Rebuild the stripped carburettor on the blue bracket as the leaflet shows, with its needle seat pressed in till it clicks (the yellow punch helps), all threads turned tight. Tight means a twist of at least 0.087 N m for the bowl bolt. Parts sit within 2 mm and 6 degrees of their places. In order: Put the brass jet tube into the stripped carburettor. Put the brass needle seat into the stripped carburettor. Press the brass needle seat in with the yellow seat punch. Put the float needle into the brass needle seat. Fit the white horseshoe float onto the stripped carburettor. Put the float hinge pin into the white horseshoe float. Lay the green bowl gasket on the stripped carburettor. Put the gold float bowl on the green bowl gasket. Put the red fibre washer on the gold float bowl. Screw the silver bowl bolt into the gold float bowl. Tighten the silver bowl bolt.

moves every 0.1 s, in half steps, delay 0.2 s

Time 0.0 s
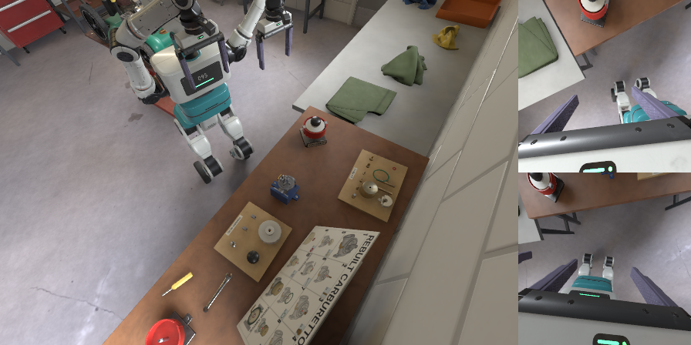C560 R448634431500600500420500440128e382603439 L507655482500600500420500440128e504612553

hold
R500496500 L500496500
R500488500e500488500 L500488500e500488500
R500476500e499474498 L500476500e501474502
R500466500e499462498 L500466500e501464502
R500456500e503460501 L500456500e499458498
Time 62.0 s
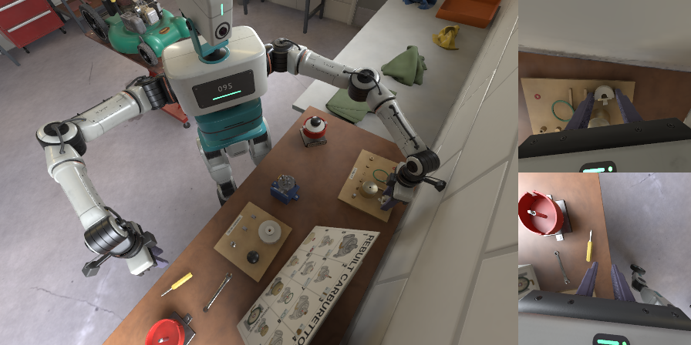C560 R416682284500600500441500580031e369607342 L607710340500600500464500407049e577630408

hold
L500500500500502500497
hold
L500500500500500500497
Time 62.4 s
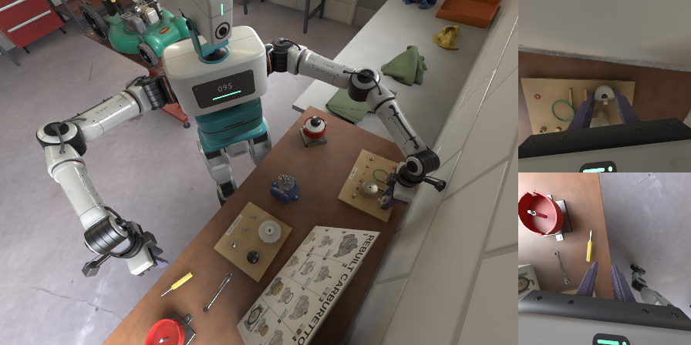C560 R416682284500600500441500580031e369607342 L607710340500600500464500407045e577630408

hold
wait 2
L500482500
L498462501e502474503
L488432502500502500500
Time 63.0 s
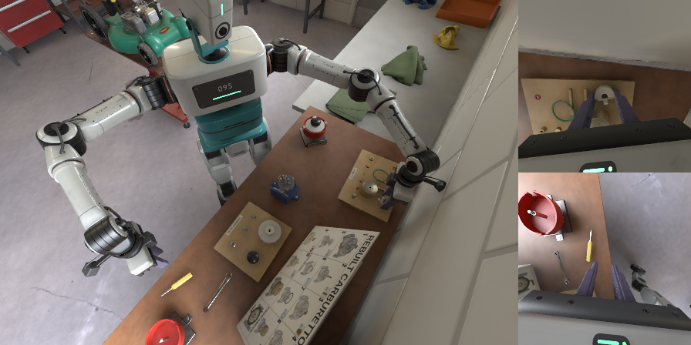C560 R416682284500600500441500580031e369607342 L607709340500600500464500407045e577630408

L471414505500506500500
L436418509500508500500
L402438514503508501500
L383460516501508502500e512466533
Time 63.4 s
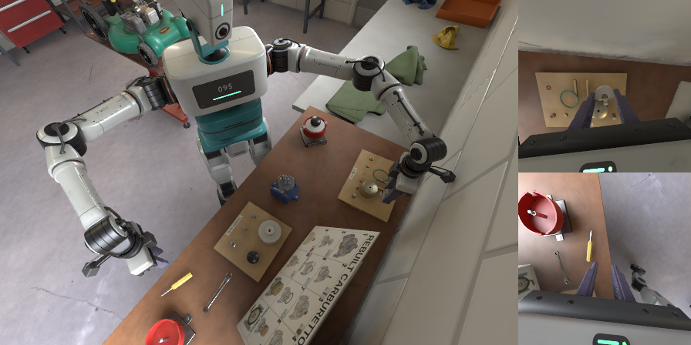C560 R416682284500600500441500580031e369607342 L602694341500600500461500408045e579622412

L374478517501510502500e507474524
L371486520501512502500e501480511
L370486523501510502500e497480502
L370486523501510502500
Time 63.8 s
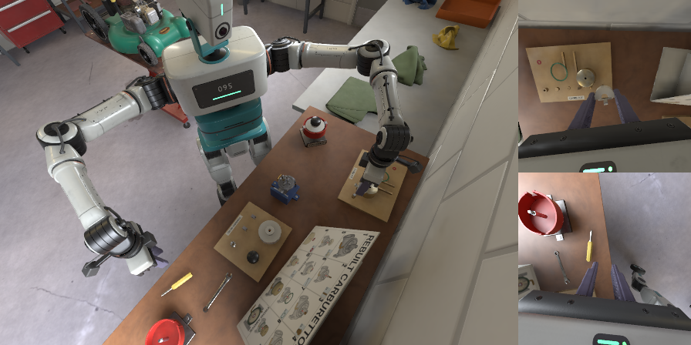C560 R416682284500600500441500580031e369607342 L576685345501600500454500411045e582614419

L370486523501510502500
L370490523501510502500
L370494523502510503500e475482464
L374496521502510503500e470480460
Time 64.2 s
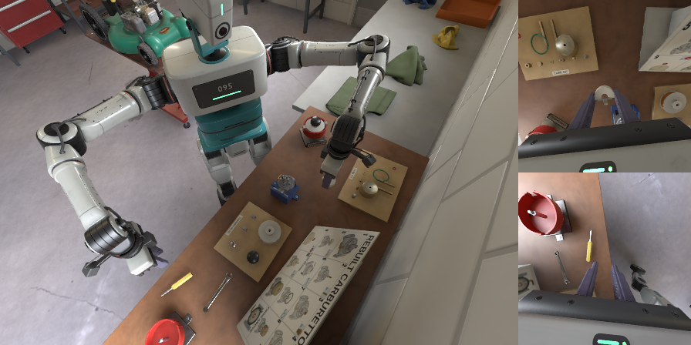C560 R416682284500600500441500580031e369607342 L548682350501600500448500415045e580610418

L385500520501508502500e466482457
L409506518501506502500
L435510512501504502500
L465516506
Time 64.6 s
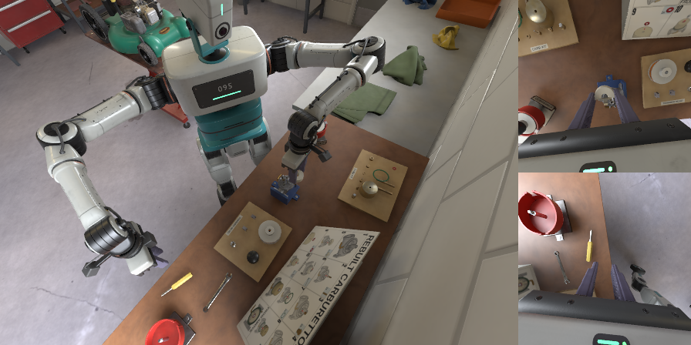C560 R416682284500600500441500580031e369607342 L522682355501600500442501419045e574606409

L487518501
L497512499
L502504499
hold
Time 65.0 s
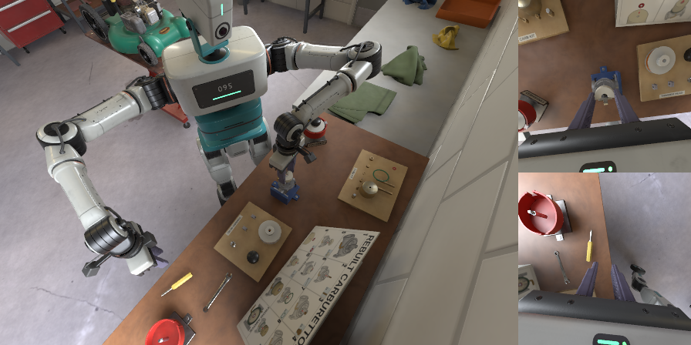C560 R416682284500600500441500580031e369607342 L515685356501600501441501419045e570606405

hold
hold
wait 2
L500508500
L500518500
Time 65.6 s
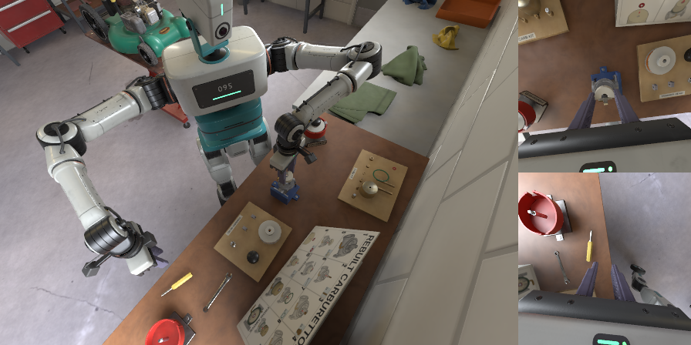C560 R416682284500600500441500580031e369607342 L515685356500600501441501419045e571607405

L500522500
L500522500
L500520500
L500518500
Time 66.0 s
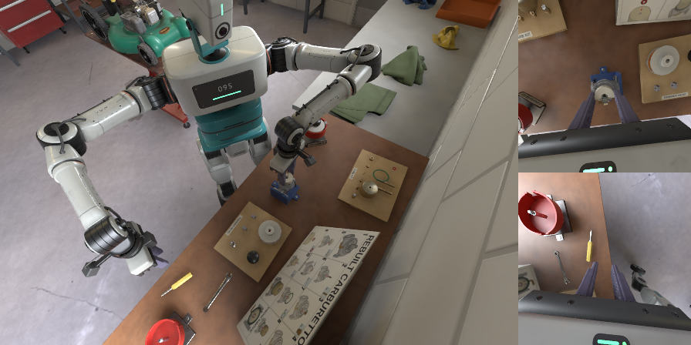C560 R416682284500600500441500580031e369607342 L515689356500600501441501419045e571608404

L500510500
hold
L500500500
hold
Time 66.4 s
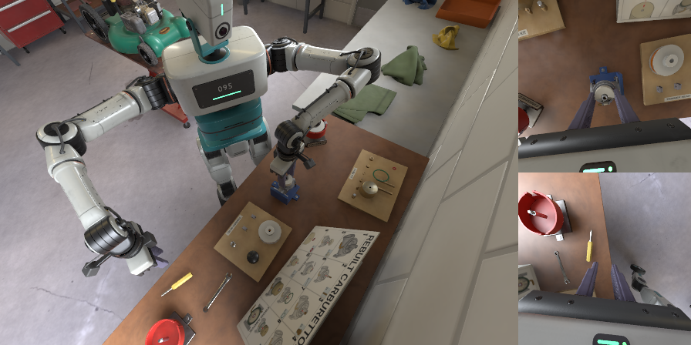C560 R416682284500600500441500580031e369607342 L515692356500600501441501419045e571610403

L500500500498500501509
hold
hold
hold
hold
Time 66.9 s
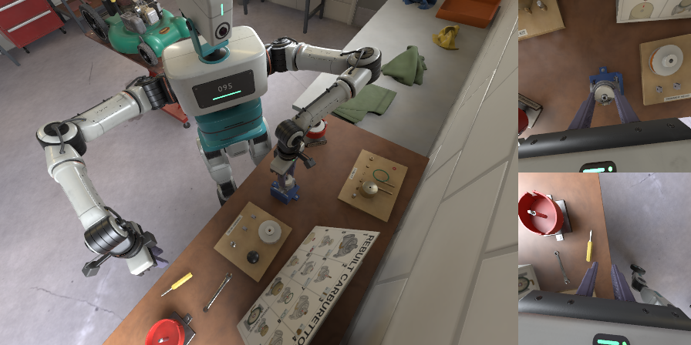C560 R416682284500600500441500580031e369607342 L515692356500600500441500419045e571610404

hold
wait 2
L502486499
L506472499499502498497
L533470502495506496500e512480525
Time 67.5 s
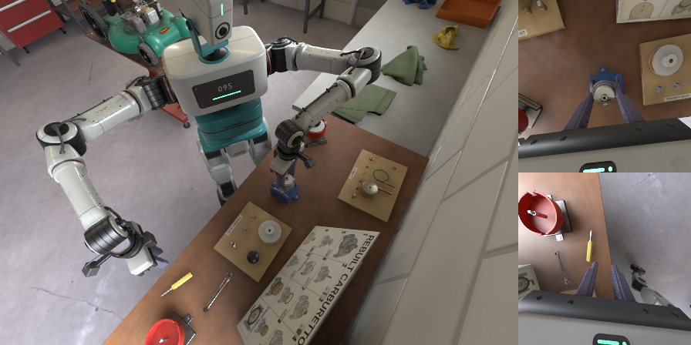C560 R416682284500600500441500580031e369607342 L515692356500600500441500419054e571610404

L564476503492508493500
L587488503488510491500
L601500504486512487497
L604510510485514486500
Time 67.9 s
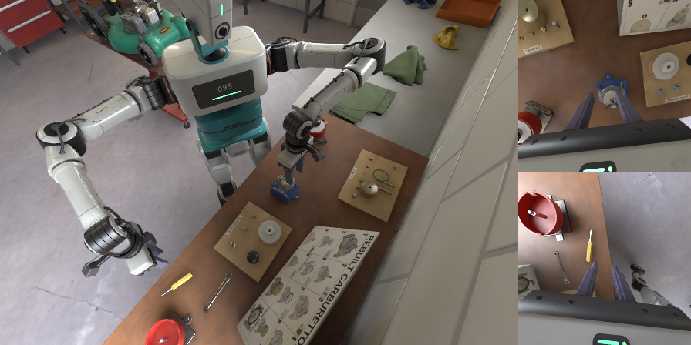C560 R416682284500600500441500580031e369607342 L525686356503600495437498422051e575607410

L604514512483514487497e541520585
L602516513482514485500e535522586
L603516515483514482497e528526585
L601516516486514483500e524530590
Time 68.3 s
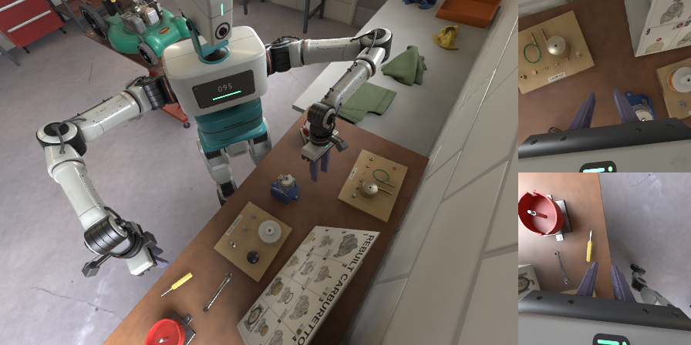C560 R416682284500600500441500580031e369607342 L548688358512598481429495430045e584611427

L601516516486514483497e518534591
L601516516486512483500
L599518517486512483497
L589524514489510485500
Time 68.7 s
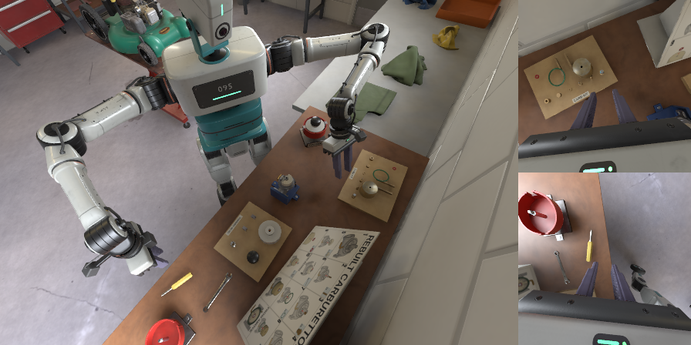C560 R416682284500600500441500580031e369607342 L571692362521592468421497439039e590618447

L570528510493506488497
L540528505495504491500
L513524502498502497497
L503514501
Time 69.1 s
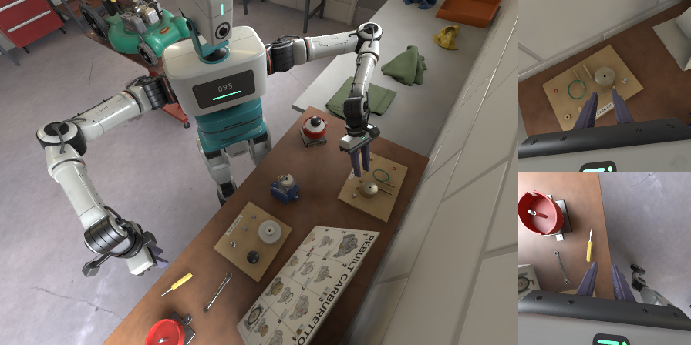C560 R416682284500600500441500580031e369607342 L589697364527587459417500445033e590625462

L500504500500500500497
hold
L498500501500498500497
hold
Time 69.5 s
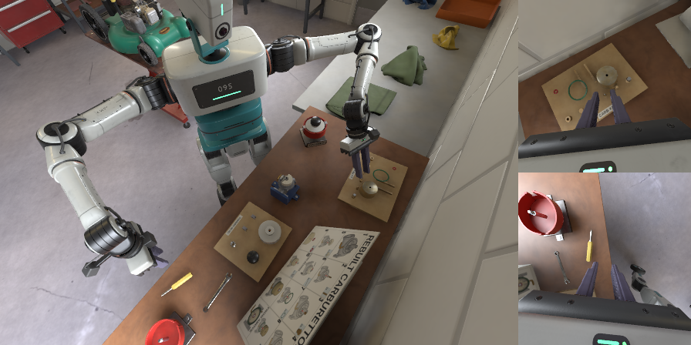C560 R416682284500600500441500580031e369607342 L589700365528587459416501445027e590626464

L499500498500500500497
hold
L500500500500500500497
hold
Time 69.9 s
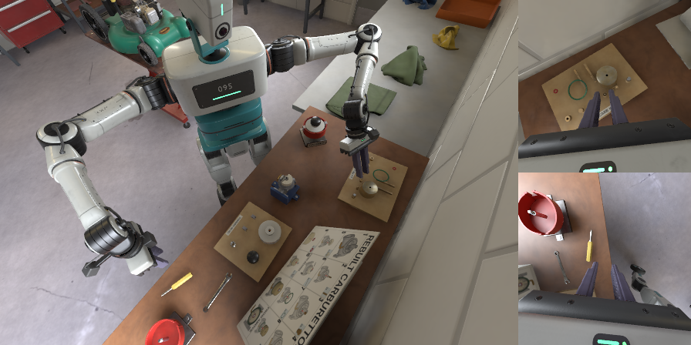C560 R416682284500600500441500580031e369607342 L589700364528587459417501445021e590626463

hold
L500508500
L502518499
L502524499
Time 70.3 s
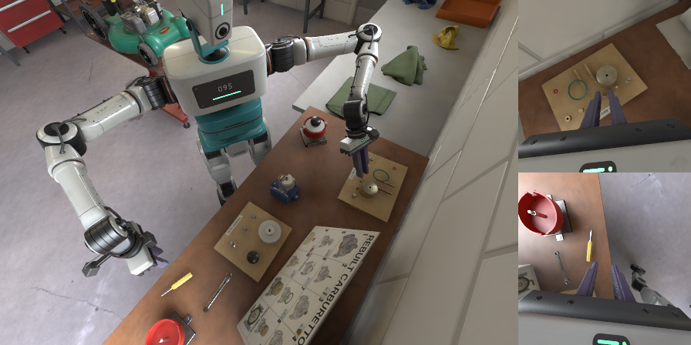C560 R416682284500600500441500580031e369607342 L589700364528587459417501445018e590626463

L500524500
L500522500
L501518502
hold
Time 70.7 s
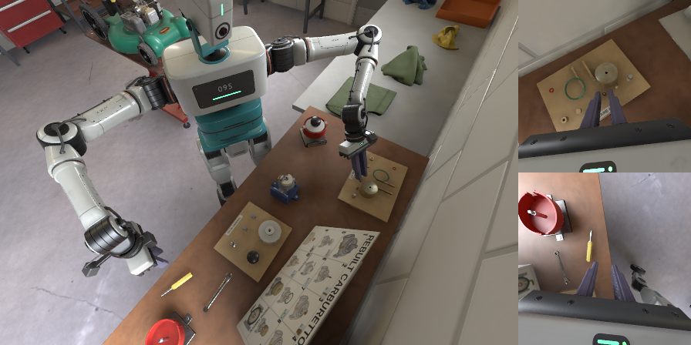C560 R416682284500600500441500580031e369607342 L589705364528587459417501445018e590627462

L500502500
hold
L500500500500500500482
hold
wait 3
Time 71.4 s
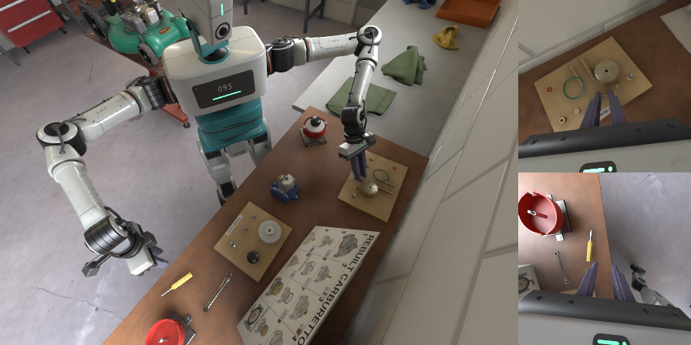C560 R416682284500600500441500580031e369607342 L589707365528587459417501445018e590627462

hold
hold
hold
L500488500
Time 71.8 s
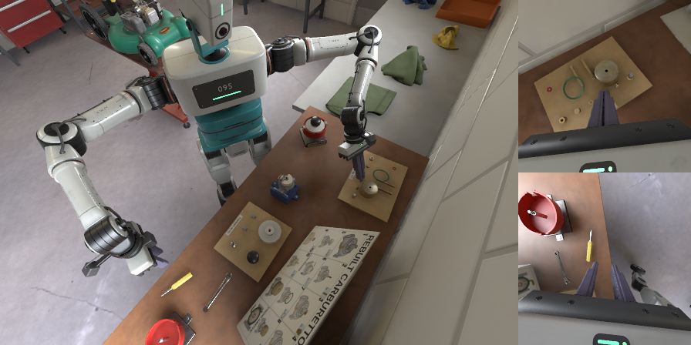C560 R416682284500600500441500580031e369607342 L589707365528587459417501445001e590627462

L497476499498500501500
L482472497497500506500
L464472493497498511500
L439472491495494519500
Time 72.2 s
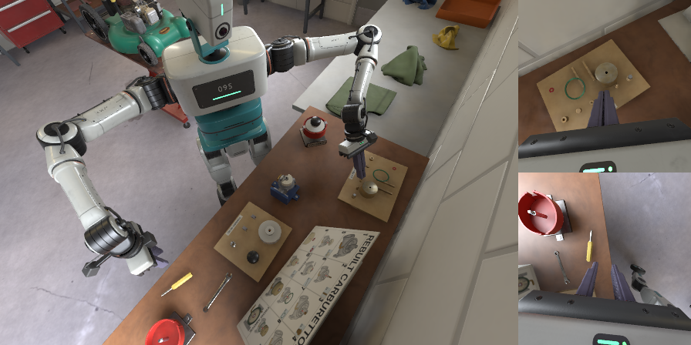C560 R416682284500600500441500580031e369607342 L589703364527587458417499445001e590627463

L420472486493492527500e501490493
L413472485492494530500e500484491
L414476487492494530500
L421480487494494526500
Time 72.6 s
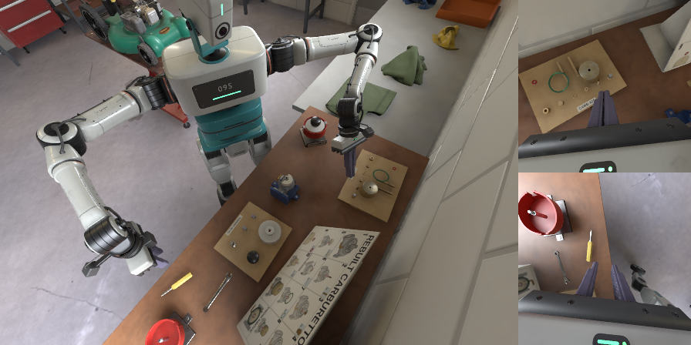C560 R416682284500600500441500580031e369607342 L574697362515588455421483441001e590626462

L431484489497496523500
L451490491497498515500
L469496495498498508500
L485498497
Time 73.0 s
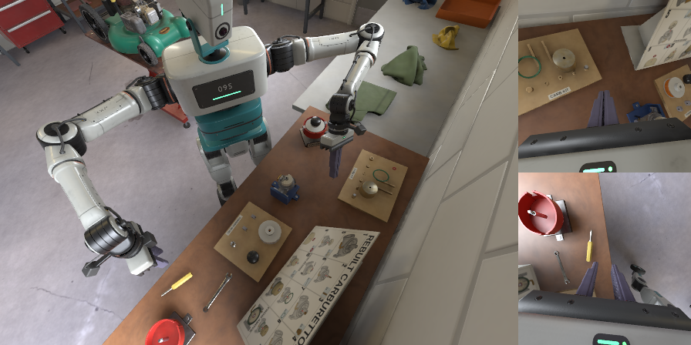C560 R416682283500600500441500580031e369607342 L558693359501588452428467439001e590623459

L496500500499500503500
hold
hold
B500500501
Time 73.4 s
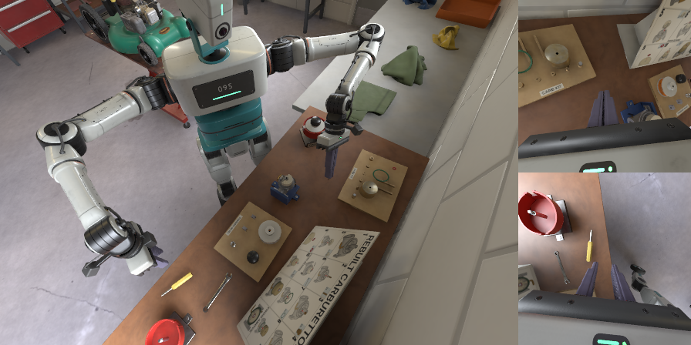C560 R416682283500600500441500580031e369607342 L555692359498587451429464439001e590623458

B500500507
B500500518
B500500531
R504500500 L503500501 B500500543
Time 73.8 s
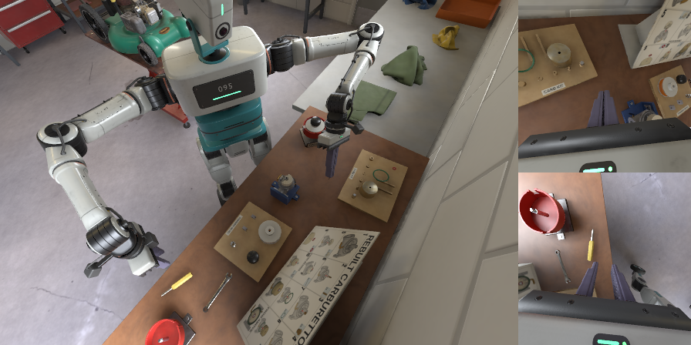C560 R418682283500600500439500580031e370607341 L556692360499587451430464438001e590623459

B500500553
L503500501 B500500561
L501500502 B500500568
B500500572
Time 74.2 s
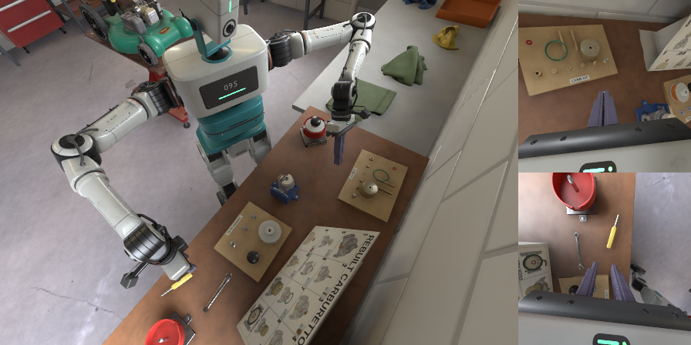C560 R442682280500600500429500570031e384607332 L567692376506587451440464429001e587623477

R503498501 B500500574
B500500573
R500500500 B500500570
B500500565
